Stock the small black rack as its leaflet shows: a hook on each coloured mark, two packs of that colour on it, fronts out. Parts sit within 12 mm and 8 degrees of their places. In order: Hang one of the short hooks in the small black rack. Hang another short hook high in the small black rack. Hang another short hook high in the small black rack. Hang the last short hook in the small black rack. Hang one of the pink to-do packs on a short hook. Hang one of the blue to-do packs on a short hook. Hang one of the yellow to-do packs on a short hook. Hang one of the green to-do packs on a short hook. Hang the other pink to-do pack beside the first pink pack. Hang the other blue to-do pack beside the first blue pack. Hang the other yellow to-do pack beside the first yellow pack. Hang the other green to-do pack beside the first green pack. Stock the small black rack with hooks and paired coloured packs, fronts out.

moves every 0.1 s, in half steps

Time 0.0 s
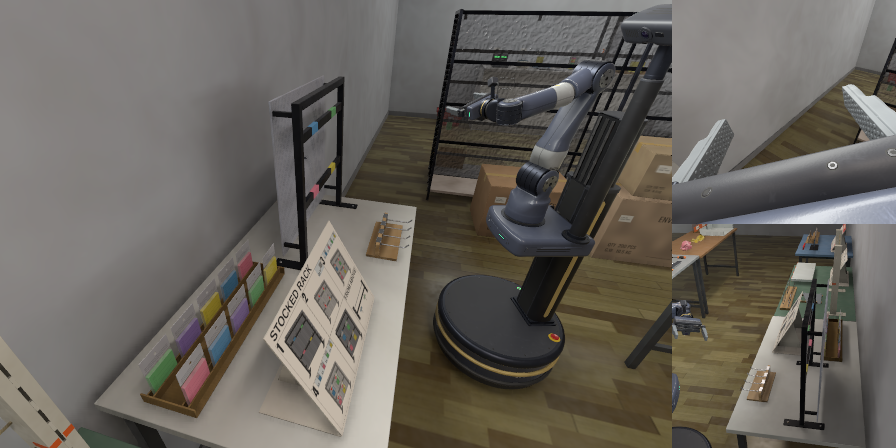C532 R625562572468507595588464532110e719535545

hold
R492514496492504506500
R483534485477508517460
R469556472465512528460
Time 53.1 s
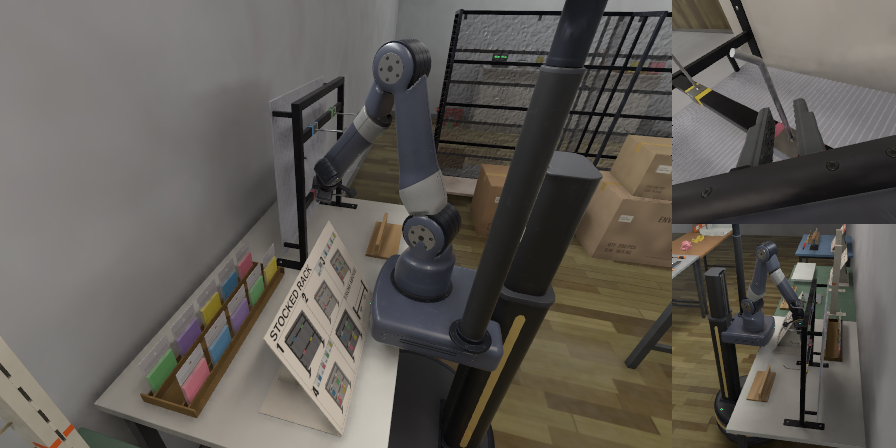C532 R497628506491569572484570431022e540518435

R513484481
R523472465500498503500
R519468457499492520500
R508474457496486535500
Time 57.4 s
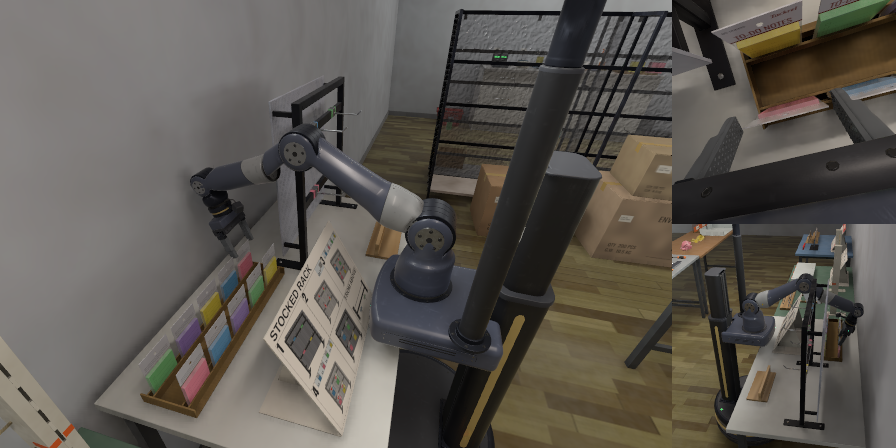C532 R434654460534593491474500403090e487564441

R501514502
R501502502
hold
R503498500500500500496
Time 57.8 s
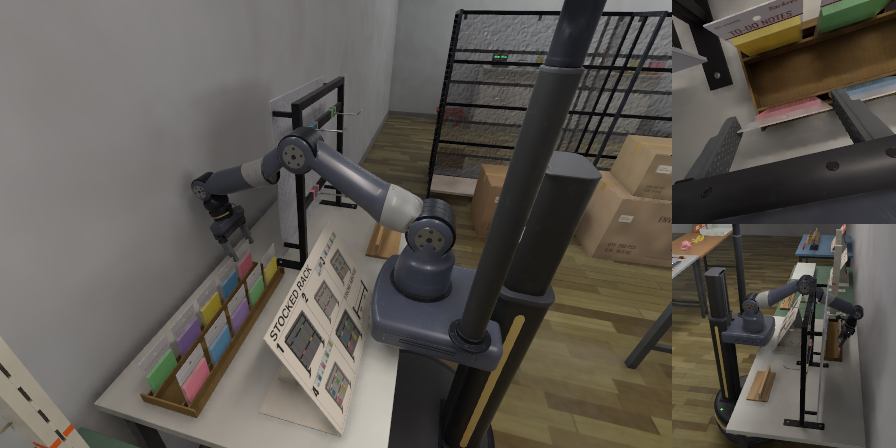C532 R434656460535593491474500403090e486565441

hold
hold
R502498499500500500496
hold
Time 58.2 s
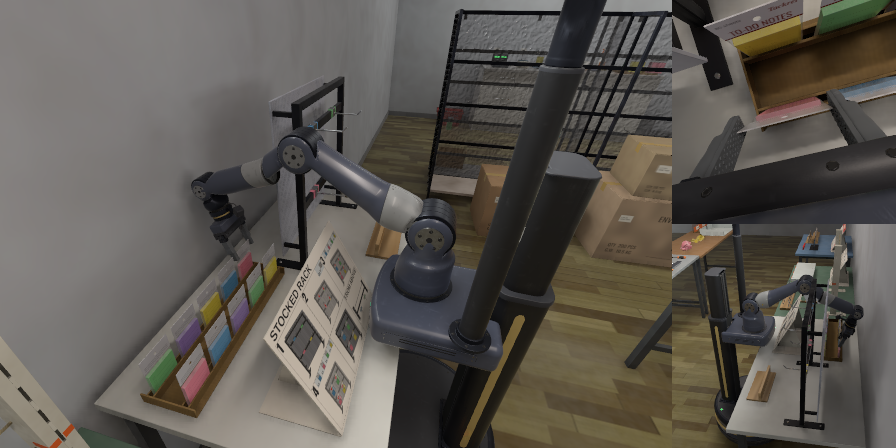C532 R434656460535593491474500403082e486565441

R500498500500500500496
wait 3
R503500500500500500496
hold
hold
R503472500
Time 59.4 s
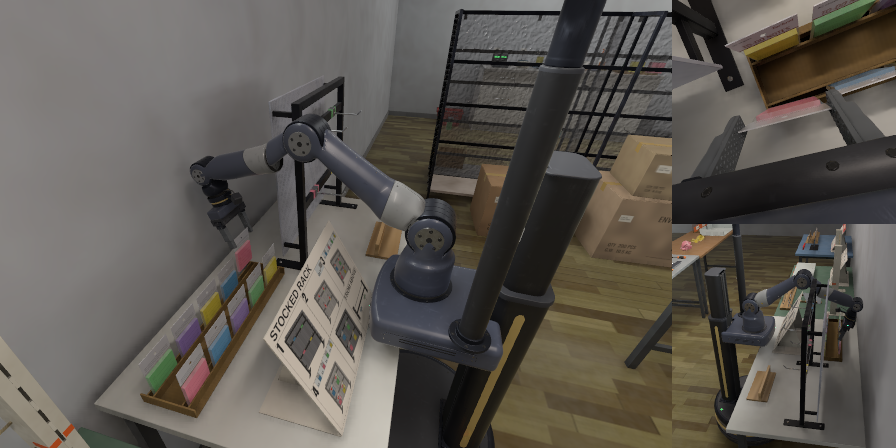C532 R434644460531595492467503406081e491555440

R548402485523552512500
R573404474520558511500
R592414469516558510500
R606428470515556508500
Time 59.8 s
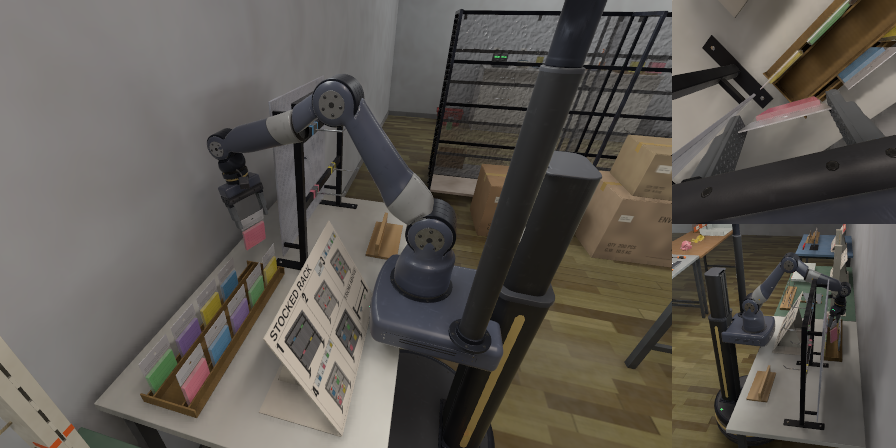C532 R449623455519598497429512430081e511532433

R614440473513558510500
R621454481511560509500
R623464489508562512500
R618478499506562513500
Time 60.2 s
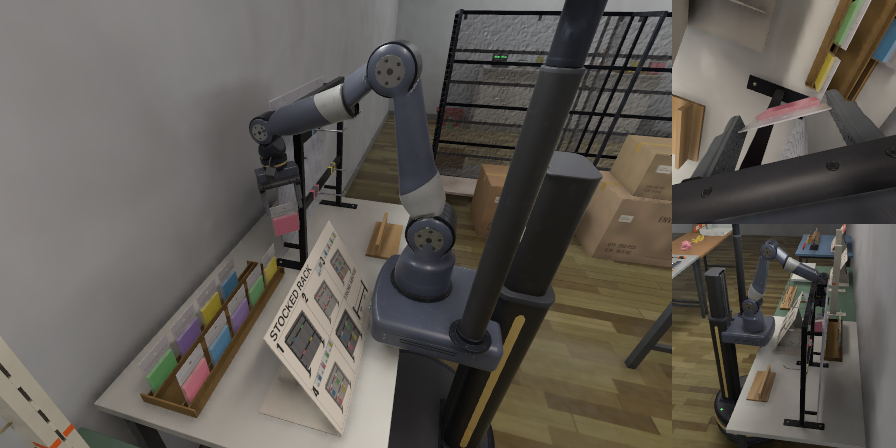C532 R471613451511599499407510464081e539516425

R607488508505564515500
R597496517505564515500
R586502523506564516500
R577508531504564517500
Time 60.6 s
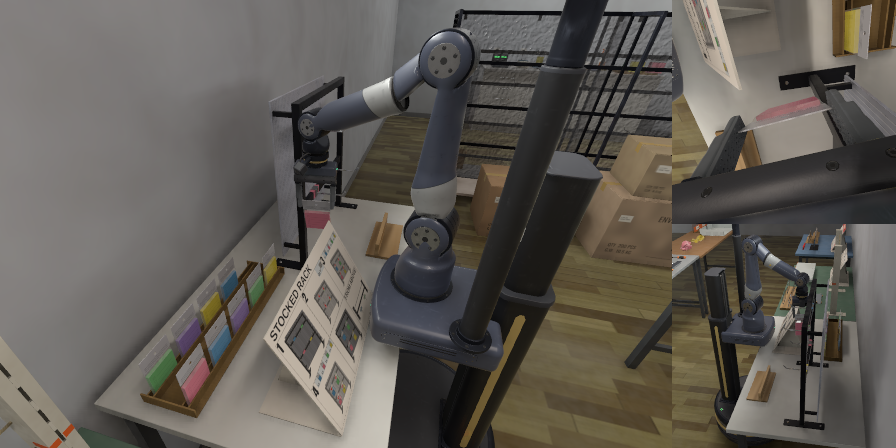C532 R495611454497600501402497517081e561512418

R567512538503564516500
R561514543503564516500
R555514545504564517500
R551516551503564519500
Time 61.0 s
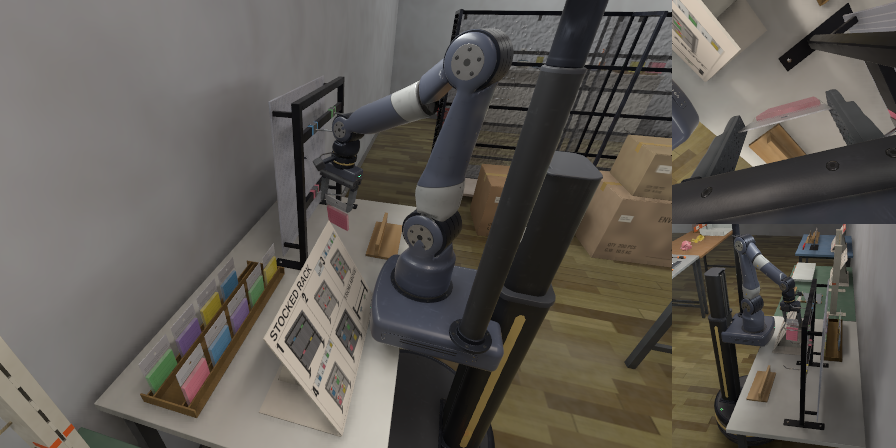C532 R509614463485599507422484561081e570512411

R548518553503564519500
R545518556504562517500
R542516558506562519500
R536516564505564522500
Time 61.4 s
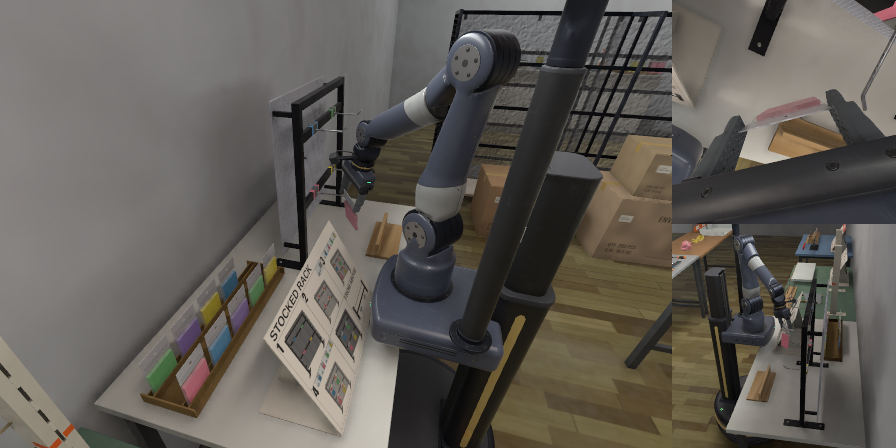C532 R519618475476596518462474589081e570512408

R530512566505562522500
R519508574510560523500
R507502576512554526500
R491494566514542525500
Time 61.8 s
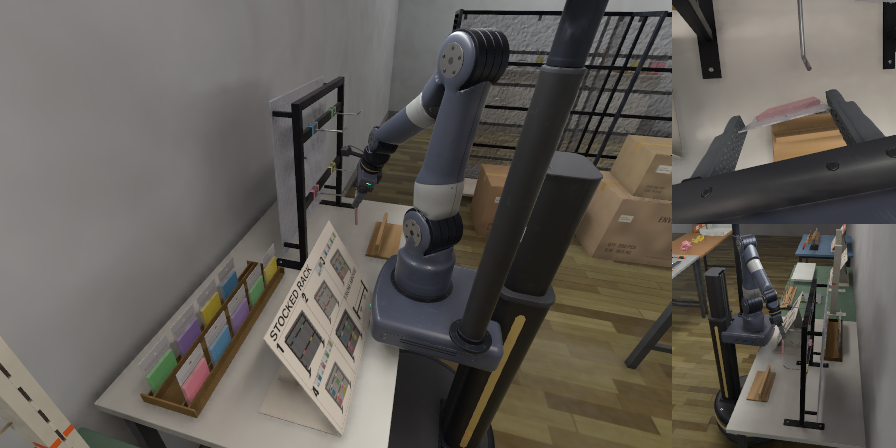C532 R523620491471589535510466594081e566512413

R480488554513532521500
R484490530508516512500
hold
R498498501501500502500
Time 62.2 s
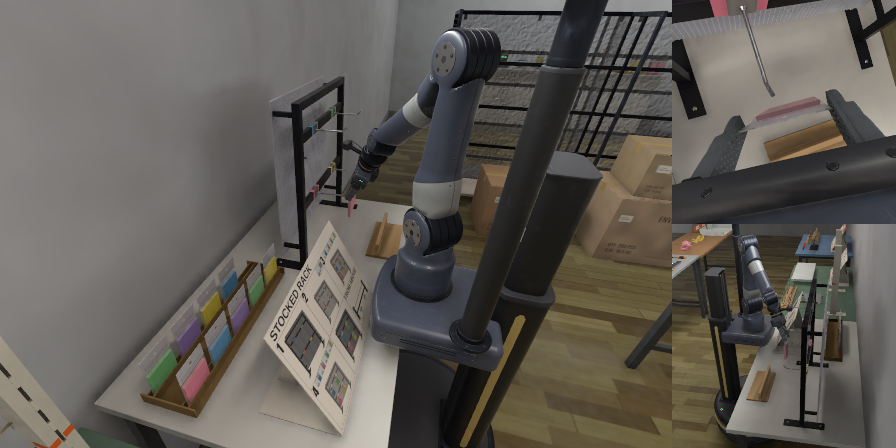C532 R520619498468584544527463589081e565512416

hold
hold
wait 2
R499502498
R497502500
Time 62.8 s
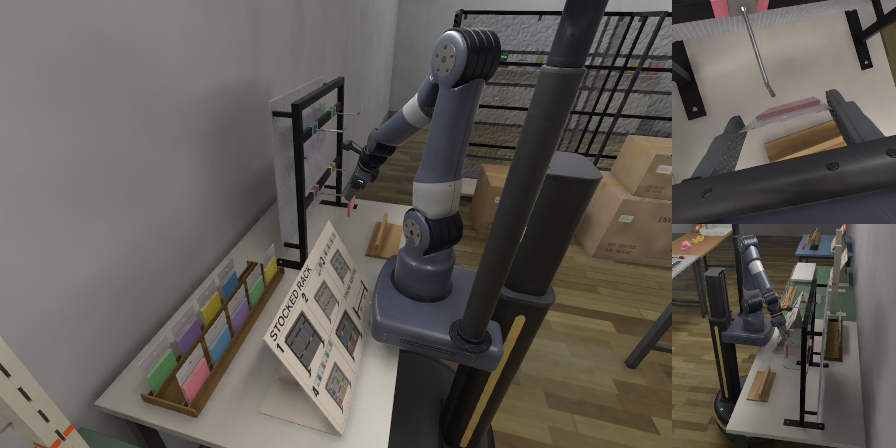C532 R520619498468583545527463589081e565512416

hold
hold
hold
R494504500495498485500
R490508501491498471500
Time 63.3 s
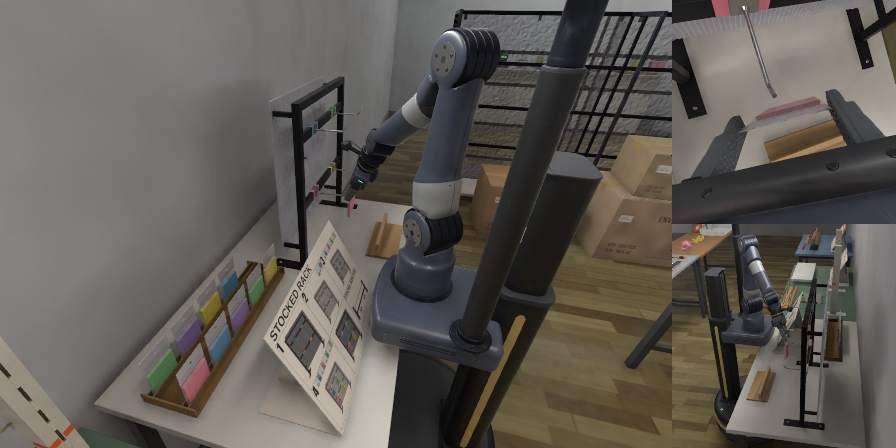C532 R520619498469584544526463589081e564512417

R487506503491500465500
R488504505491500465500
R490506503491500465500
R490506503491500468500
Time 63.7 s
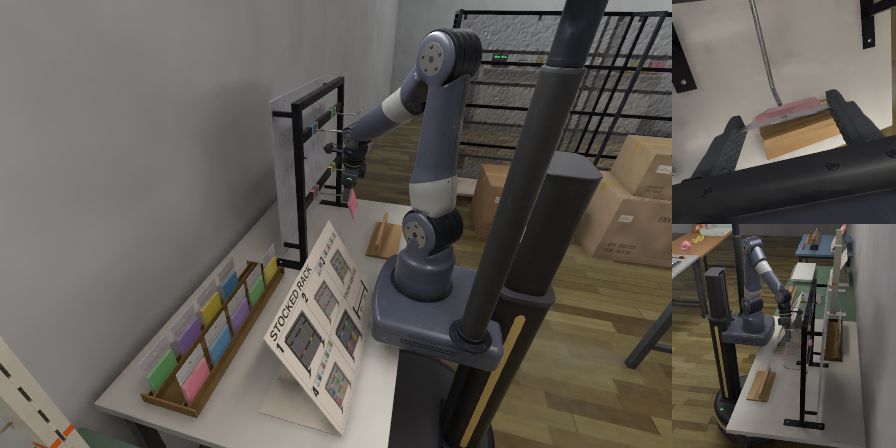C532 R517620498492592538516464592081e558513424

R488508505493500480500
R487512503
R487514503501500502500
R487514503
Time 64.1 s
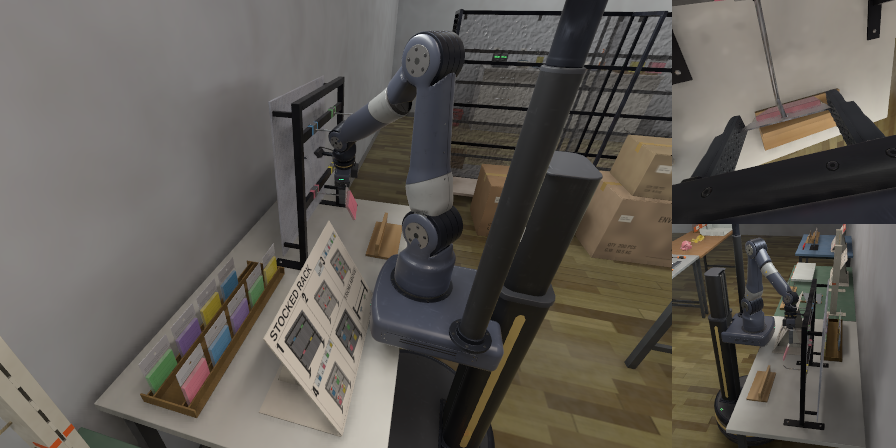C532 R514623499503594535512465593081e553514429

R487514503502500506500
R485514505501500507500
R484510503497500515500
R486506502495502525500
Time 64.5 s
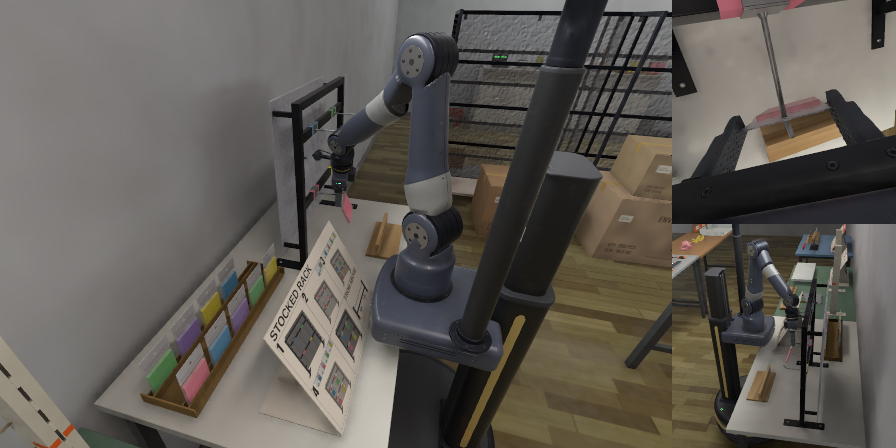C532 R511626500497594535514466593081e552514431

R489502502493502532500
R490500503492502533500
R488500505490502535500
R484500506489502533500
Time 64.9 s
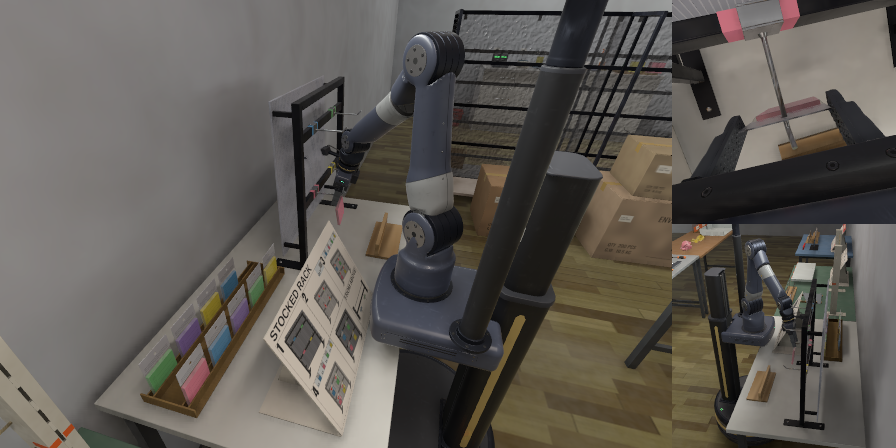C532 R508626500474592529523477595081e555514432

R474500507486500533500
R464500510485498531500
R459500511483498533500
R461500510484498530500
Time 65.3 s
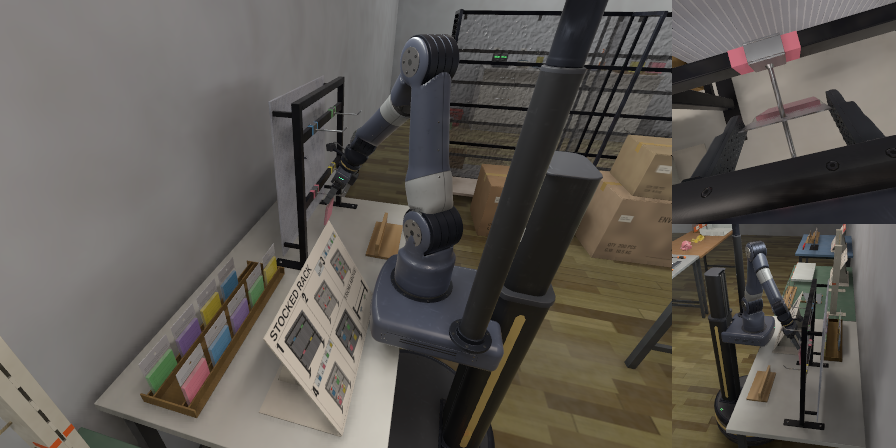C532 R501627502453586518526494596081e554516439

R475498505490498519500
hold
R500500500501500502500
hold
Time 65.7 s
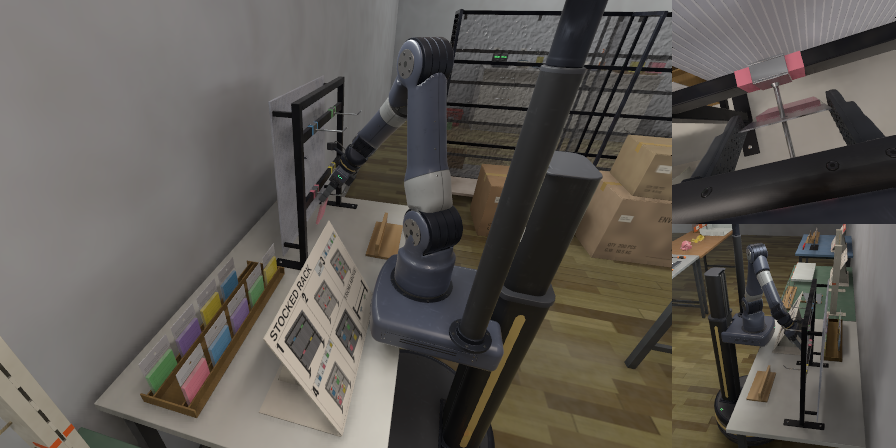C532 R498626503445583514525500597081e553517442

hold
R500500500500500500518
hold
hold
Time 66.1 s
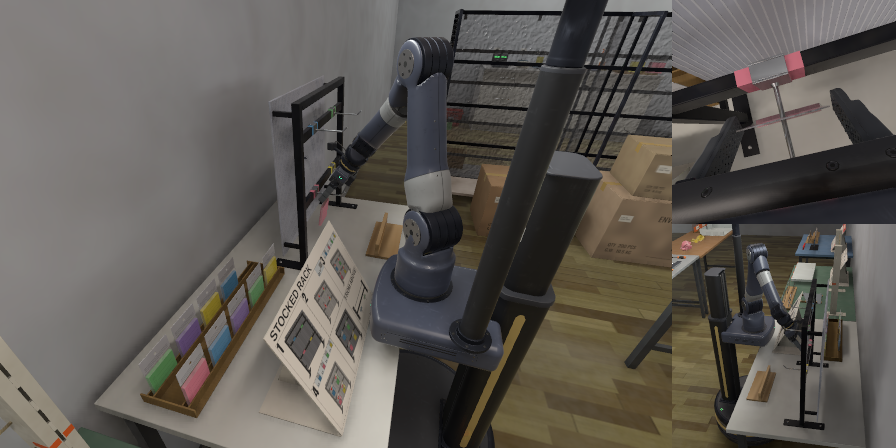C532 R498626503445582514525500597088e553517442

hold
hold
hold
hold
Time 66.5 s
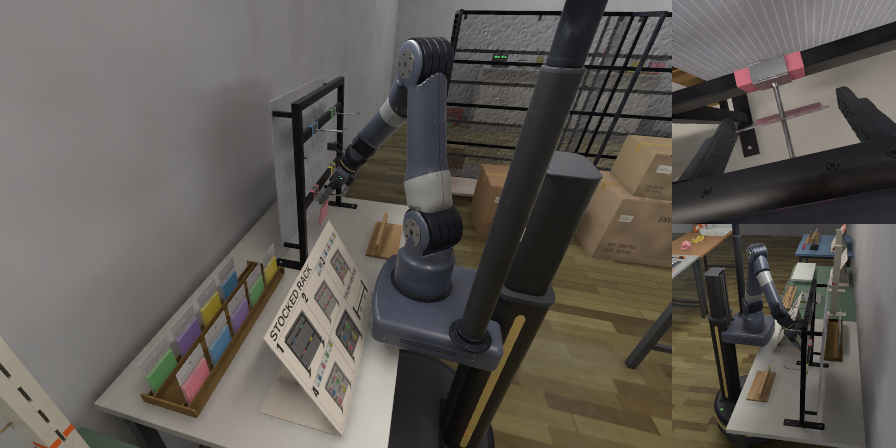C532 R498627503445582514525500597099e553517442

R522484492
R546470486
R571470478500494503500
R583478468500484506491
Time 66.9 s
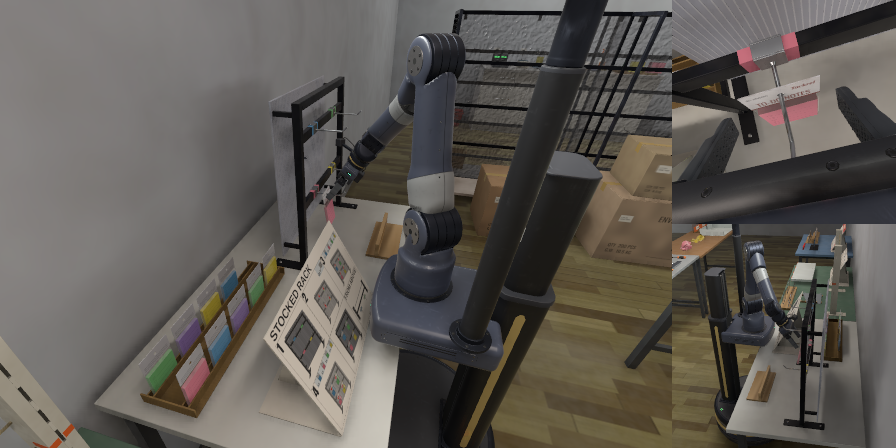C532 R507622501444582513524500597099e558515436

R568466441506468510500
R540452415513452512500
R500450402516442507500
R466454400520436501500
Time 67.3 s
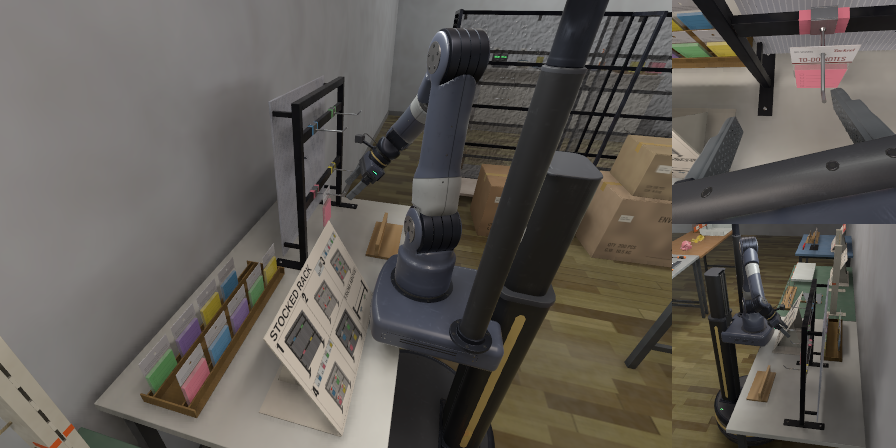C532 R516613485436577501493493599090e564512422

R445464399520434496500
R438472406520436493500
R434480411519436492500
R434484414519434492500
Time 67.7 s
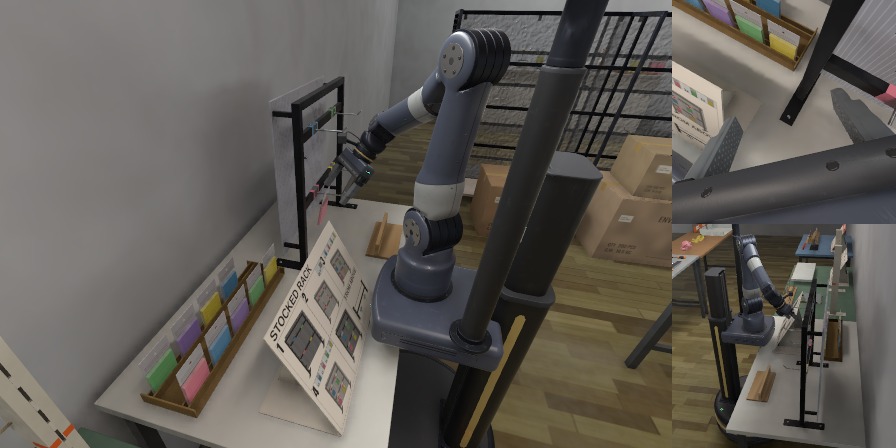C532 R504607464444581485448480583090e567512411

R434490420522436492500
R429496424523436493500
R426502429522436492500
R423508435520436493500
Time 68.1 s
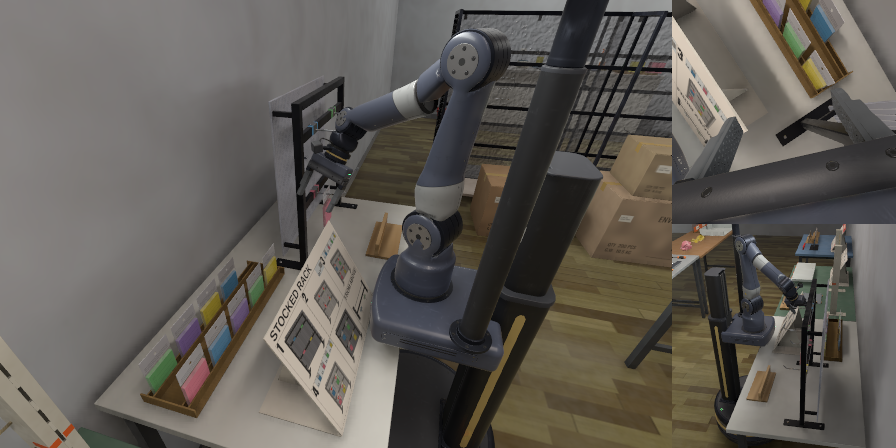C532 R490606448459588476415473546090e567512413

R418514441519434494500
R416522448519434494500
R417530455515434493500
R418538463512436492500
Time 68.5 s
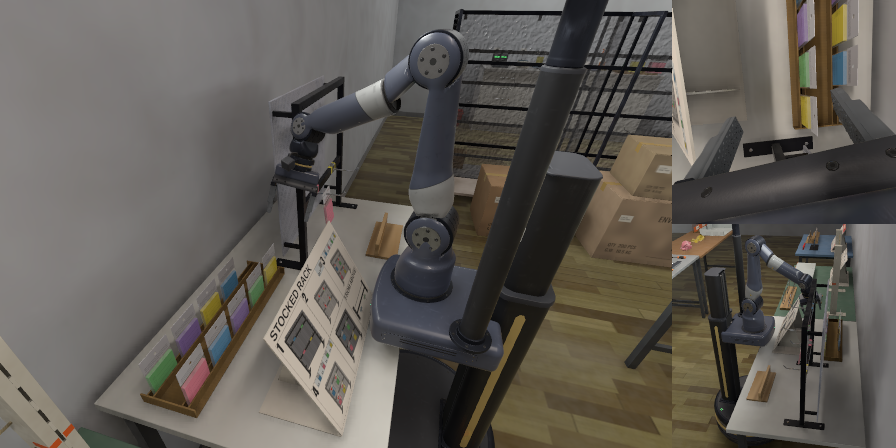C532 R473611436477593472403476497090e551513422

R417546474511436491500
R419550483508434491500
R423556493505434488500
R425560501505436488500
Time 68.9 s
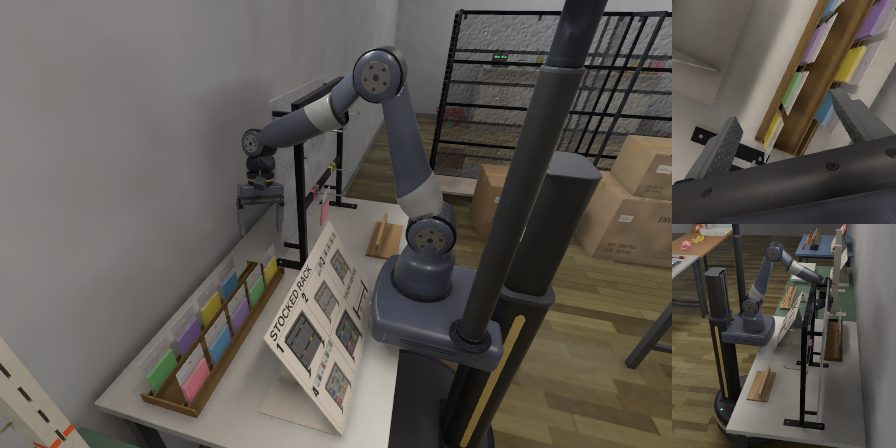C532 R455621432499596473415485450090e525522427

R426560509504436489500
R428560514502436487500
R425560517504436489500
R421558515506438492500
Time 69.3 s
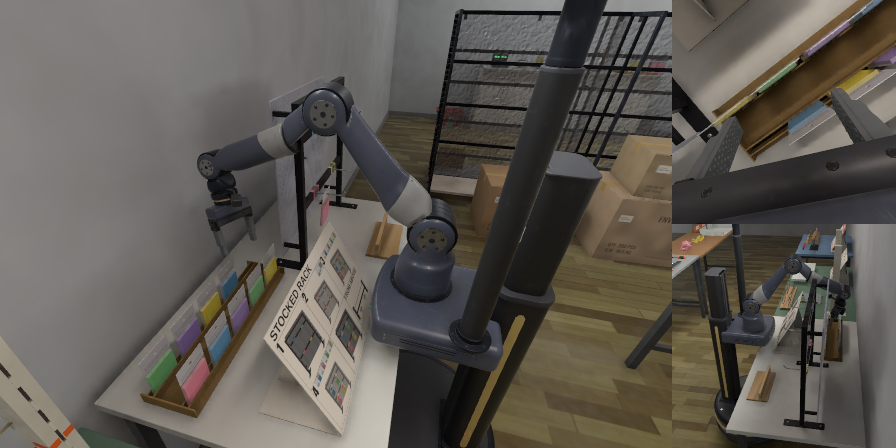C532 R438635435521596480448494415090e500541430

R430546507509448495500
R445532500510462499500
R470514499506480500500
R490504501501494502500
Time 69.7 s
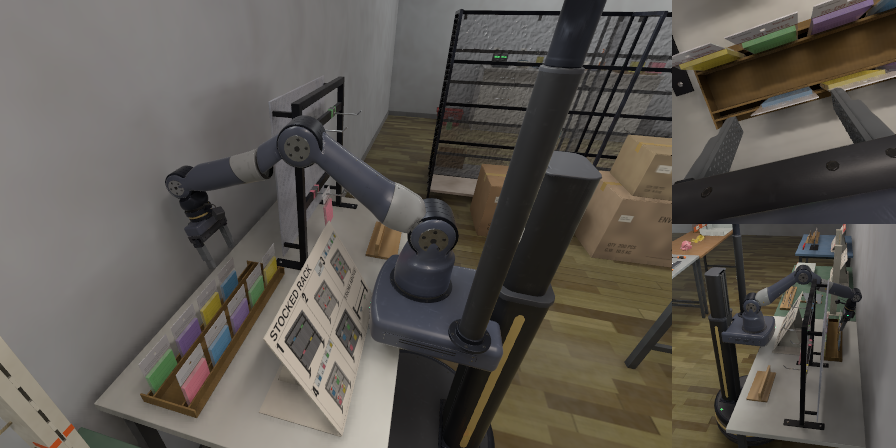C532 R426642435527596493474500403090e488556427

hold
hold
hold
hold
